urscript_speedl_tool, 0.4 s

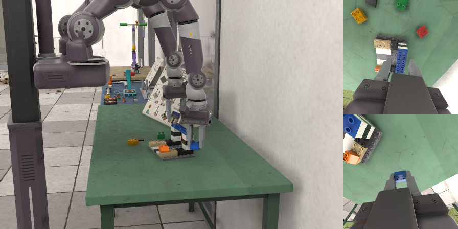R 81 390 1305, -1 100 0, 94 1 -33, 31. L 16 348 1558, 1 100 -1, 96 -1 29, 48. Base. Camera 480, 0 22 98, 100 0 0

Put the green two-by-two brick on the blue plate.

speedl(in_tool([0.196, -0.099, -0.080, 0.00, -0.01, -1.14]), a=5) # right
rq_move(252) # right
speedl(in_tool([0.266, -0.036, 0.082, 0.00, 0.00, 0.38]), a=5) # left
rq_move(125) # left
set_base([0.000, 0.000, 0.000])
